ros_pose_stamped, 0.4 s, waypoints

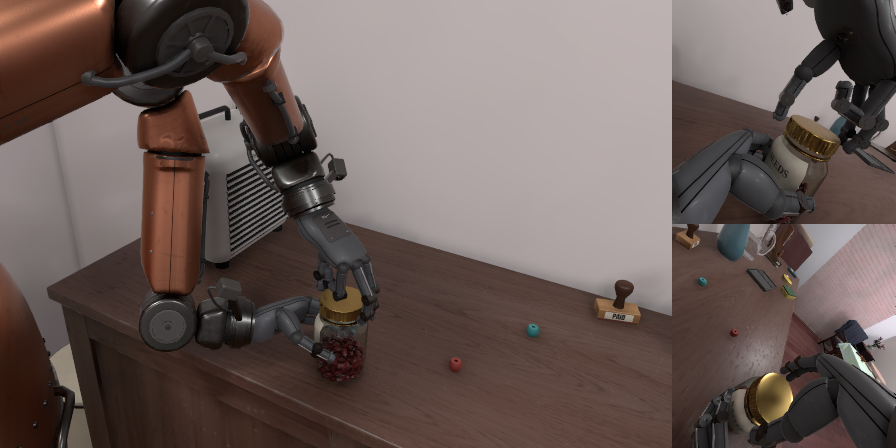R 531 -42 114, 0 1 -100, 29 -96 -1, 70, tips 13 -2 104, 20 81 105, 5 81 105, -8 34 56. L 529 -41 50, 60 -75 -27, -78 -62 0, 59, tips 13 -5 105, 17 -76 105, 3 -77 105, -11 -77 102. Camera 256 -577 527, 39 80 -46, 91 -42 4
right_pose: {position: {x: 0.5309, y: -0.0422, z: 0.1142}, orientation: {x: -0.989, y: -0.148, z: -0.002, w: 0.007}}
right_gripper: {position: 0.0698}
right_thumb: {thumb_x: 0.0128, thumb_y: -0.0017, thumb_z: 0.1043}
right_index: {index_x: 0.0203, index_y: 0.0808, index_z: 0.1053}
right_middle: {middle_x: 0.0052, middle_y: 0.0807, middle_z: 0.1052}
right_ring: {ring_x: -0.0084, ring_y: 0.0337, ring_z: 0.0555}
left_pose: {position: {x: 0.5291, y: -0.0410, z: 0.0496}, orientation: {x: 0.718, y: -0.345, z: 0.545, w: 0.263}}
left_gripper: {position: 0.0589}
left_thumb: {thumb_x: 0.0126, thumb_y: -0.0051, thumb_z: 0.1046}
left_index: {index_x: 0.0172, index_y: -0.0764, index_z: 0.1052}
left_middle: {middle_x: 0.0030, middle_y: -0.0768, middle_z: 0.1050}
left_ring: {ring_x: -0.0106, ring_y: -0.0771, ring_z: 0.1019}

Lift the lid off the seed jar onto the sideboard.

right_pose: {position: {x: 0.5304, y: -0.0426, z: 0.1138}, orientation: {x: -0.996, y: -0.083, z: -0.003, w: 0.007}}
right_gripper: {position: 0.0704}
right_thumb: {thumb_x: 0.0130, thumb_y: -0.0017, thumb_z: 0.1042}
right_index: {index_x: 0.0204, index_y: 0.0808, index_z: 0.1055}
right_middle: {middle_x: 0.0052, middle_y: 0.0815, middle_z: 0.1052}
right_ring: {ring_x: -0.0084, ring_y: 0.0337, ring_z: 0.0551}
left_pose: {position: {x: 0.5292, y: -0.0411, z: 0.0495}, orientation: {x: 0.718, y: -0.345, z: 0.545, w: 0.263}}
left_gripper: {position: 0.0440}
left_thumb: {thumb_x: 0.0151, thumb_y: -0.0521, thumb_z: 0.0896}
left_index: {index_x: 0.0166, index_y: -0.0495, index_z: 0.1023}
left_middle: {middle_x: 0.0040, middle_y: -0.0610, middle_z: 0.1030}
left_ring: {ring_x: -0.0106, ring_y: -0.0695, ring_z: 0.1019}
